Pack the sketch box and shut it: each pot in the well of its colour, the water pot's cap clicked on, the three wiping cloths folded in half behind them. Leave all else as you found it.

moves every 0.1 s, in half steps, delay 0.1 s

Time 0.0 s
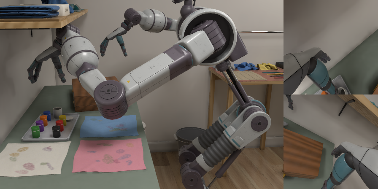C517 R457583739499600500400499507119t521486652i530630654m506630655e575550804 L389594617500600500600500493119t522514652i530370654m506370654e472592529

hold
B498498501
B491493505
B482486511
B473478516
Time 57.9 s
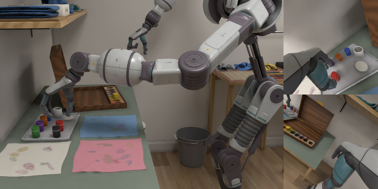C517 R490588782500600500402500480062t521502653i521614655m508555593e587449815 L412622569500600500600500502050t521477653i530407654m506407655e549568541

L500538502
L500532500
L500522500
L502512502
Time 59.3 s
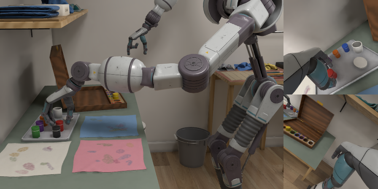C517 R491588782500600500402500480062t521502653i521614655m508555593e587449815 L412629570500600500600500502041t521473653i530411654m506412655e549571542

Li500504500m499505500
Lt500496500i500504500m499506500
Lt500496500i500504500m500506500
Lt500496500i500504500m500506500
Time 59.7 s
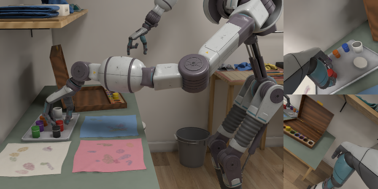C517 R491588782500600500402500480062t521502653i521614655m508555593e587449815 L412629570500600500600500502030t521468653i530416654m506419655e549571542

Lt500496500i500504500m500506500
Lt500501500i500504500m500501499
Lt500501500i500504500m500500499
Li500504500
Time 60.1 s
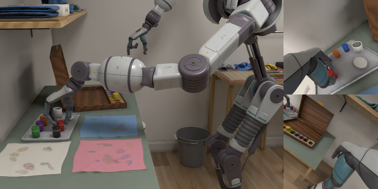C517 R491588782500600500402500480062t521502653i521614655m508555593e587449815 L412629570500600500600500502027t521468653i530421654m506421655e549571542

Li500505500
Lt500496500i500501500m500501500
Lt501491498i500502499m500502499
hold
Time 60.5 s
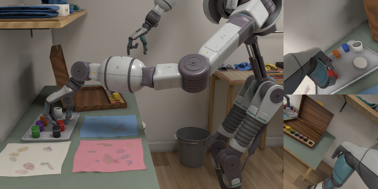C517 R491588782500600500402500480062t521502653i521614655m508555593e587449815 L412629570500600500600500502025t521467653i530422655m506422654e549570542

Li500504498
Lt500493498i500505498m500503499
Lt500493499
hold
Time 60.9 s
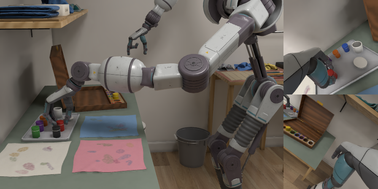C517 R491588782500600500402500480062t521502653i521614655m508555593e587449815 L412629570500600500600500502024t522466653i530422654m505422654e549571542

hold
L500494500
L500486500
L500472500
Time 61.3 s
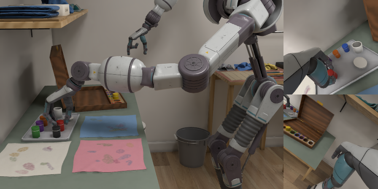C517 R491588782500600500402500480062t521502653i521614655m508555593e587449815 L412628570500600500600500502024t521466653i530422654m505422654e549570542

L500462500
L500446500
L504438503e497476483
L513438520e501478482
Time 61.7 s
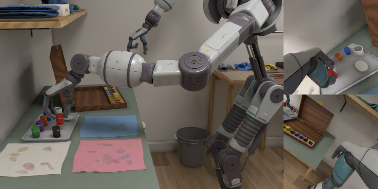C517 R491588782500600500402500480062t521502653i521614655m508555593e587449815 L412618570500600500600500502024t521466653i530422654m505422654e549567540

L525448543
L543468572500498498500
L554484590500496498500t501491498m501503499
L560496603t501490498i500506499
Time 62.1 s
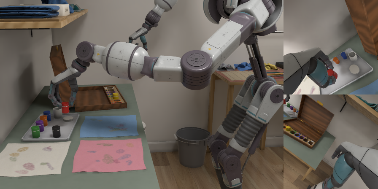C517 R491588782500600500402500480062t521502653i521614655m508555593e587449815 L420610582500600500600500504024t521466653i530422654m505422654e551568538

L560496603500498500500t501489497m501504499
L562498603500496498500m500504499e508524511
L562496602500496498500t501488497i499508498m500505499e504522515
L564498602500496498500e501524520
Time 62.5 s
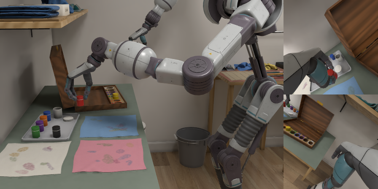C517 R491588782500600500402500480062t521502653i521614655m508555593e587449815 L432609603499600500600501506023t522465653i530422655m506421654e553573540

L564500602e500526524
L567500600502496498500e499526528
L567502596500496498500e497528532
L569502597500496498500e496530536
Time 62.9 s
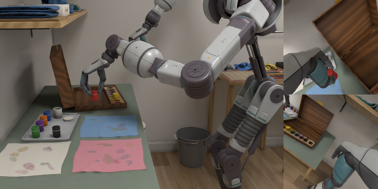C517 R491588782500600500402500480062t521502653i521614655m508555593e587448815 L446609623499600500600501509023t522465653i530423655m506422655e553578546

L571506595500496498500e495532540
L573504595500496500500e495530542
L574508591500496500500e494530546
L567516584500496498500e498532546
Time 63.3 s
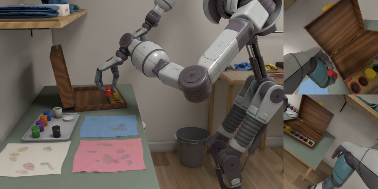C517 R491588782500600500402500480062t521502653i521614655m508555593e587449815 L461610643499600500599501512023t522465653i530423655m506422655e553585554

L556526568500496498500e501530541
L533534544
L515542519t501490498i500507498
L502538502t501491498i500506498
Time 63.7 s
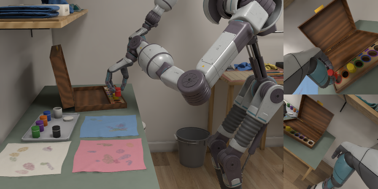C517 R491588782500600500402500481062t521502653i521614655m508555593e587449815 L469616653500600500599500514023t522465653i530423655m506422655e554590560

L500532498t500493498m500504498
L500522498
L500514500i500505499
hold
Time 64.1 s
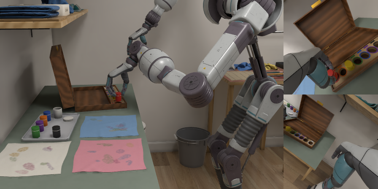C517 R491588782500600500402500480062t521502653i521614655m508555593e587449815 L469622652500600501599500514023t521467653i530423654m506423654e556592560

hold
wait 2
L500502498
L500506498498500500500
L499510496
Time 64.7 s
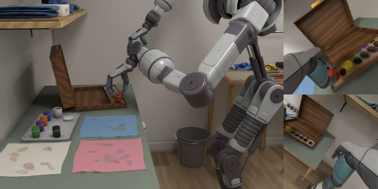C517 R491588782500600500402500480062t521502653i521614655m508555593e587449815 L469622652500600500599500514023t521466653i530423655m506422654e556592560

L498512498
L498512498
L500512500
L500510500
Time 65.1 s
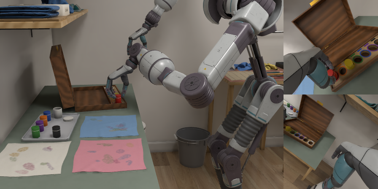C517 R491588782500600500402500480062t521502653i521614655m508555593e587449815 L469624652500600500599500514023t521466653i530423655m506422654e557593560

L500512500
L500512500
L500512500
L500512500
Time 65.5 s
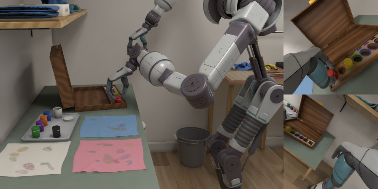C517 R491588782500600500402500480062t521502653i521614655m508555593e587449815 L469627652500600500599500514023t521466653i530423655m506422654e558594560

L500512500e501498496
L502510500
L500508498t501491498
Lt501490498i499505498
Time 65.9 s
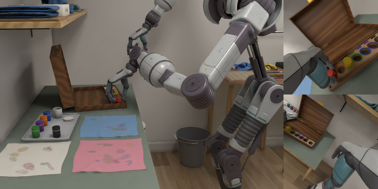C517 R491588782500600500402500480062t521502653i521614655m508555593e587449815 L469628652500600500599500514023t521467653i530423655m506423654e558593560

L500500500t501488498i499506498
hold
hold
Li500507498
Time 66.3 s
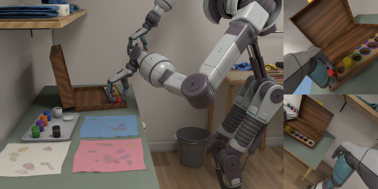C517 R491588782500600500402500480062t521502653i521614655m508555593e587449815 L469628652500600500599500514023t522466653i530423654m506423654e558593560

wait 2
Lt501493499i500504499m500502500
Lt500499500i500501500m500501500
Lt500501500i500499500m500499500
hold
Lt500501500i500499500m500499500
Li500499500m500499500
Lt500504500i500495500m500495500
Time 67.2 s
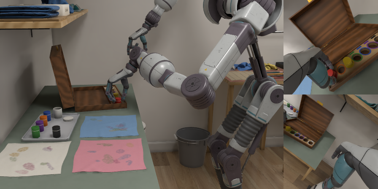C517 R491588782500600500402500480062t521502653i521614655m508555593e587449815 L469628652500600500599500514027t522468654i530421655m505421654e558593560

Lt500508500i499489500m500491500
Lt500509500i500488500m500489500
Lt500505500i500492500
Lt500502500
